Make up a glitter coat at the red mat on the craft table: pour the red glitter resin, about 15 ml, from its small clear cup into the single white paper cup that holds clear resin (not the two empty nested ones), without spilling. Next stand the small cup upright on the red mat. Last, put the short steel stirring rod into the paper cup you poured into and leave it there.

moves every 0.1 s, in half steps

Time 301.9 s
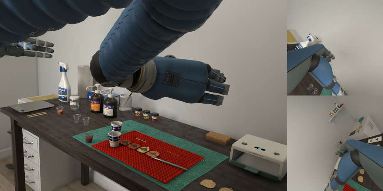C514 R537532448526522594596509472154t526483696i537667699m507668700r478668694e513475302 L375529586599510487487495401154t526517696i537333699m507332700r478331694e303432514

R499496497 L499496497
Li499500500m500503500
Li496500500m500531498r500517502
Li493500499m501569477r500566490
Li492500499m503584440r502593454
L498498499i494499499m503559434r504576417
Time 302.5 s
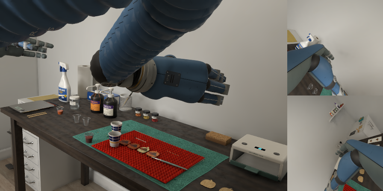C514 R537532448526522594596509472154t526483696i537667699m507668700r478668694e513475302 L375529586599510487487495401122t526517696i530333698m508406671r478402679e303432514

Lm502524455r504533429
Li499500500
R498498499 Lm501502490r500500490
Lt500499500i500501500m501500493
R498498499499498497500 L503502495502500501500t500497501i500503501m500500495r500500498
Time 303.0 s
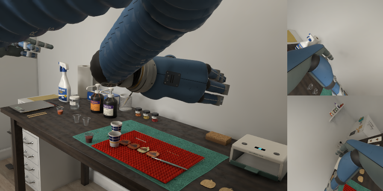C514 R537532448526522594596509472154t526483696i537667699m507668700r478668694e513475302 L375529586599510487487495401110t527518696i527333698m511430621r482436607e303432514

R499500502497496494500 L510510490503502504500t500487504i500513504m500500495r500499496
R502502505493490487500 L525528480502504508500t500495502i500504502m500500499r500499500
R502506513491482479500 L543548469505506512500t500501500i499503501m500500501r500500501
R504510518486476472500 L558568457506508517500t500500499i499502499
R503514520485472466500 L570580450509510521500t500497500i500504500
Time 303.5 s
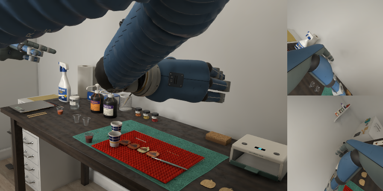C514 R537533451520524595598498480154t526483696i537667698m507668700r478668694e513476301 L381536582598516484485496401100t527512698i526342700m511430620r482435606e308434516

R503514520481470464500 L574588445508512523500t500490500i500504499
R503514520482470462500 L577592445509512525500i500505500e594534516
R502514522480470461500 L580594444509512525500i500505500e601536513
R503514523480470461500 L580596444509512525500i500507500e606538507
R502512524479472463500 L581596442509512525500t500496498i500511500e605540504
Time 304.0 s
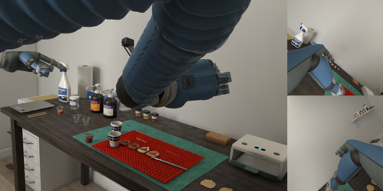C514 R537537456507533594596471503154t526483696i537667698m507668700r478668694e512478298 L396556571592532478477500403085t527501698i527351700m511430620r482435606e324440519

R502512524481472464500 L578594443509512525500t500490500i500506500e607542498
R501510523481472464500 L577590445509512525500t500488500i500506500e605540492
R501512523482472462500 L574590445509512525500t500489500i500506500e606542486
R500512525482470462500 L577592445509512525500t500489500i500512500e608544483
R499512527482470462500 L578594443509512525500t500497500i500505500m500500499e611546477
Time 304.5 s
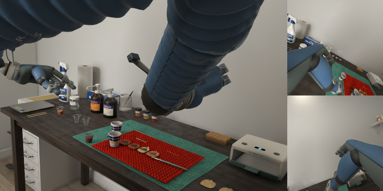C514 R537541461498544590582450527154t526483696i537667698m507668700r478668694e512477298 L412576560583548473468501405062t527486698i527365700m511430620r482435606e344448517

R499512527482470462500 L580596444509512525500t500489500i501513500m500500496r500500497e612550471
R499510527480472461500 L580596444510512524500t500495500i500506500m500499500r500500501
R497510526480472461500 L571600451510510524500t500490500i500505500m500500501r500500501
R496508528482472462500 L561604456511508522500t499497500i499505500m500500502
R496510528482472462500 L546606466509508521500t500497500e588574478
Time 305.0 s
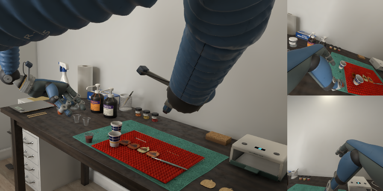C514 R537545466493557582559436550154t526483696i537667698m507668700r478668694e513476302 L427597549572563470460501408046t527475698i527375700m511430619r482435606e364458512

R498510529482470462500 L534608476506506517500t500497500i500505500e576580487
R498512529482470462500 L523592483507506513500t500496500i500504500
R498512529482472462500 L513572489504502509500t500495500
R496512528482472462500 L506542494t501492499i501509499m500500498r500500498
R495510529483472461500 L501518498503500504500t500497500i500502500m500500501r500501500
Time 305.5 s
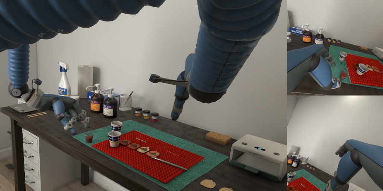C514 R537549472493569572529433568154t526483696i537667698m507668700r478668694e515475308 L432615545564570469457500410037t527469698i527382700m511430619r482435606e375471511

R493510528482470462500 Lt500501500i500499500m500500501r500500501
R495512529480470461500 L497498501t499502500r500500501
R495512529480472461500
R495514529480472461500 Li499499500
R492514530480472461500
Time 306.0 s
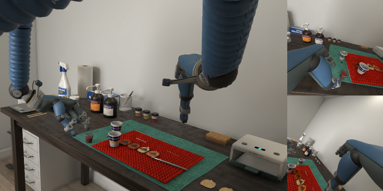C514 R537553477499579561495439579154t526483696i537667698m507668700r478668694e513461325 L432617545564571469456500410037t526469698i527382700m511430620r482435607e376471510

R494514531480470461500
R492514530479470463500
R492512530479472463500
R493514528479472463500
R492512530482472462500e468470606
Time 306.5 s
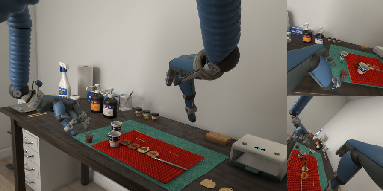C514 R537556482507585552467453582154t526483696i537667698m507668700r478668694e507449346 L432617545564571469456500410037t526469698i527381700m511430620r482435607e376471510

R493514528480472461500e467476603
R491514529480472461500e466480602
R491516529480472461500
R492516530480470461500
R492516527482470462500
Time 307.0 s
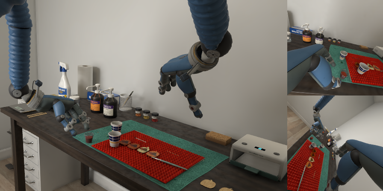C514 R537561488521588542438478576154t526483696i537667698m507668700r478668694e499443364 L432616545564571469457500410037t526469698i527381700m511430620r482435607e376471510

R493514526483472465500
R493512521485478469500
R494508515489484478500
R495502509494490485500
hold
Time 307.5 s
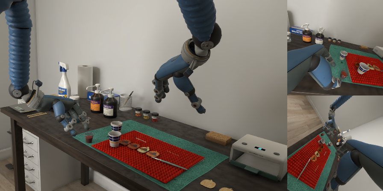C514 R537564492532587538425499566154t526483696i537667698m507668700r478668694e492440377 L432616545564571469456500410037t526469698i527381700m511430620r482435607e376471510

hold
hold
hold
hold
R496496500
R494494499 L497494498
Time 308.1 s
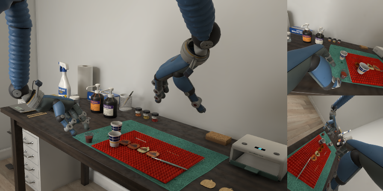C514 R537564493533586538424499565154t526483696i537667698m507668700r478668694e492440377 L432616545564571469456500410037t526469698i527381700m511430620r482435607e376471510

hold
hold
hold
hold
L506506494i500501500
L516512488t500498500i500503500
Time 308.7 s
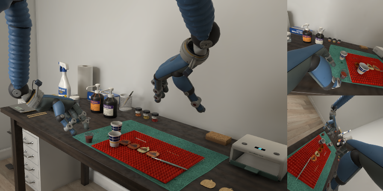C514 R536563492533586538424499565154t526483696i537667698m507668700r478668694e492440377 L432616545564571469456500410037t526469698i527381700m511430620r482435607e376471510

L530524480t500496500m500500499r500500499
L541528475i500503500m500499500r500501500
L545528473t500497500m500499500r500500499e535536483
L541522475t500495500i500505500m500500496r500499496e533532482
L534514480t500499500i500501500m500500501r500499500
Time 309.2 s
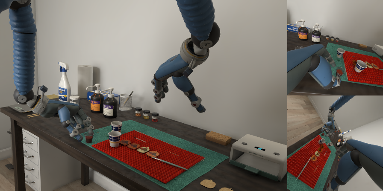C514 R536563493533586538424500565154t526483696i537667698m507668700r478668694e492440377 L440622541564571469456500410030t526464698i527385700m511430618r482435605e381476508

L527506485t500496500i500504500m500500499r500500499
Lt500502500i499500500m500500503r500501503
L505500496i500501500
Li500499500
Lt500496500i500505500
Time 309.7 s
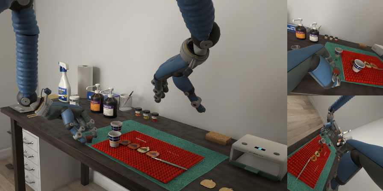C514 R536563492533586538424499565154t526483696i537667698m507668700r478668694e492440377 L443623539564571469456500410030t526464698i527386700m511430619r482436607e383477506

Lt500489500i501512500
Lt500489500i501512500
Lt500490500i501507500
Lt500502500i500506500
Lt500501500i500504499m500500499r500500499
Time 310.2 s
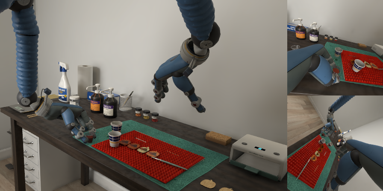C514 R536563492533586538424499565154t526483696i537667698m507668700r478668694e492440377 L443623539564571469456500410014t526454698i528397701m511430620r482436607e383477506

Lt501497499i501506498m500500495r500500496
Lt501493498m500501495r500500495
Lt501491498i501505499m500501495r500500495
Lm500500495r500500495
Lt501494499m500500495r500500495
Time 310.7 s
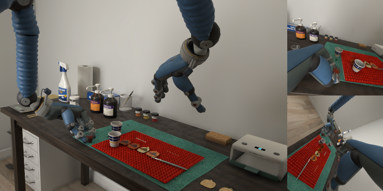C514 R536563492533586538424499565154t526483696i537667698m507668700r478668694e492440377 L443623539564571469456500410013t527454697i529399700m511431613r482436600e383477506

Lm500500495r500499495
Lm500500495r500499496
Lm500500495r500499496
Lm500500495r500499496
L498492499
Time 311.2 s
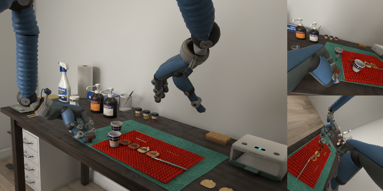C514 R536563492533586538424499565154t526483696i537667698m507668700r478668694e492440377 L443623539564571469456500410013t527454697i529399700m511430605r482434593e383477506

L501486498500502500500m500498497r500498498
L504472500500504500500
L509456500500510500500r500498499
L514438503500514500500
L525424505500520500500e480452495
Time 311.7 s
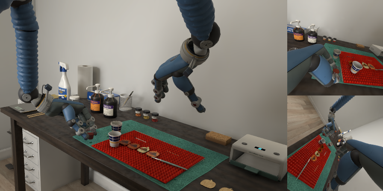C514 R536563492533586538424499565154t526483696i537667698m507668700r478668694e492440377 L445618539562571467453500412014t527454697i529399700m511428602r482432590e381472505

L538422505500524500500e480456495
L554428505500528500500e483468497
R498496499 L571440508500532500500e488490505
L583456507500536500500e499514511
L589466509501536498500
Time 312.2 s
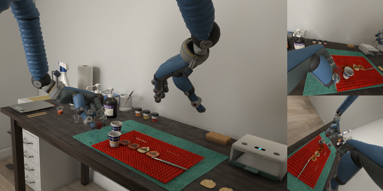C514 R536563492533586538424499565154t526483696i537667698m507668700r478668694e492440377 L454606539556571456439500421014t527454697i529399700m511428602r482431590e378465504

L581476506501532498500
R497496498 L566482505501524498500
L546486503501516498500
L528490500
L513492498502502497500
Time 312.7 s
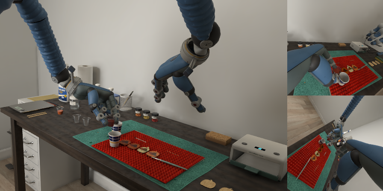C514 R536563492533586538424499565154t526483696i537667698m507668700r478668694e492440376 L469602540544571445423499436014t527454697i529399700m511428602r482431590e380469505

hold
L498498499
hold
hold
L500498496506500501500
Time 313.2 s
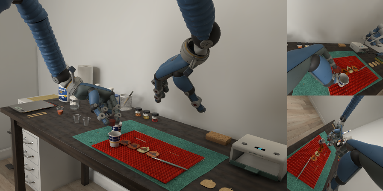C514 R537563492533586538424499565154t526483696i537667698m507668700r478668694e492440377 L469602540546571446424500436014t527454697i529399700m511428602r482431590e380470505

L503500490516500504500
L506498485527500508500
L505496482534500512500e529472448
L505492480541500516500e524462445
L506494478543500517500e522460441
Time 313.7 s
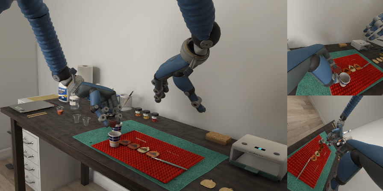C514 R537563492532586538424499565154t526483696i537667698m507668700r478668694e492440377 L470603539542580457424506436014t527454697i529399700m511428602r482431590e384464497

L506494476546500516500e530466430
L506496473548500517500e541474415
L506496473547500519500e551484400
L505496475547500519500e555494389
L506496478545502518500e540496412
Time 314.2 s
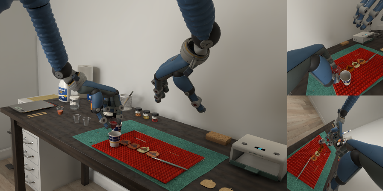C514 R537563492532586538424499565154t526483696i537667698m507668700r478668694e491440377 L471603536531594488423518439014t527454698i529399700m511428602r482431590e392456478

L506498478543502517500e521494445
L504498481540502515500e504492477
L502498480538500514500e498492495
L503498483536500513500e496496503
L503498483533500514500e498500508
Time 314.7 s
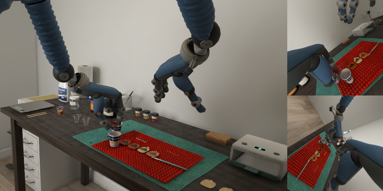C514 R536563492533586538424500565154t526483696i537667698m507668700r478668694e491440377 L472603534521596516420526445014t527454698i529399700m511428602r482431590e394453468

L501496487532502513500e500504509
L501496487530502512500e500508512
L501496489530502512500e502512513
L501498489528500511500e506518515
L501498489528500511500e508522514
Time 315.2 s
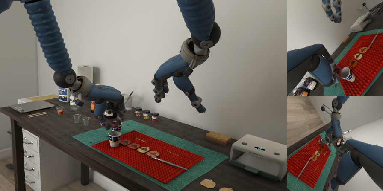C514 R537563492533586538424499565154t526483696i537667698m507668700r478668694e491440377 L472603533513592536418530452014t527454698i529399700m511428602r482431590e394453467

L502498488528500511500e511524513
L502496488528502511500e511528513
L501498487530502512500e514532512
L501498487531502510500e515536515
L502498485533500511500e518542517
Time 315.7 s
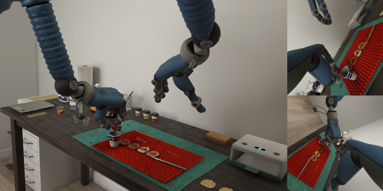C514 R537563492533586538424499565154t526483696i537667698m507668700r478668694e491440377 L473602531506584554415533459014t527454698i529399700m511428602r482431590e396456468

L502496488534500512500e519548520
L502498485536500513500e521554521
L503500483538500514500e521560523
L503502483538500514500e525570525
L504500484540500515500e525576525
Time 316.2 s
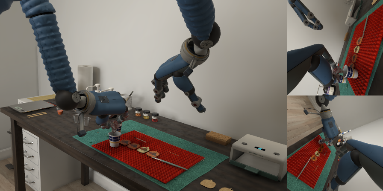C514 R537563492533586538424499565154t526483696i537667698m507668700r478668694e491440377 L473601529499568574412535467014t527454698i529399700m511428602r482431590e399465471

L504502484540500515500e525582525
L504502484540500515500e523586524
L502502485536500513500e521586523
L501502487533502511500e518582521
L501502489527502508500e514570517
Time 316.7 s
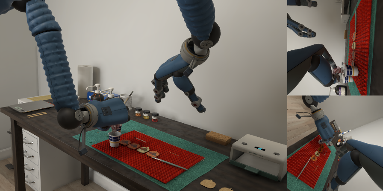C514 R537563492533586538424499565154t526483696i537667698m507668700r478668694e491440377 L474601527492546588409533475014t527454698i529399700m511428602r482431590e403479475

L499500493519502506500e509552512
hold
hold
hold
hold
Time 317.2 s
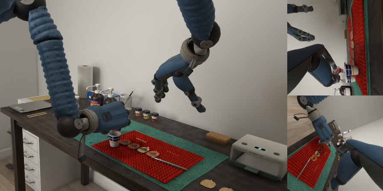C514 R537563492533586538424499565154t526483696i537667698m507668700r478668694e491440377 L474600527492538592408532478014t527454698i529399700m511428602r482431590e404485476

hold
Rm500499500
Ri497500500m500481501r500490501
Ri493500500m501433481r500449496
Ri491500499m502411442r502405458
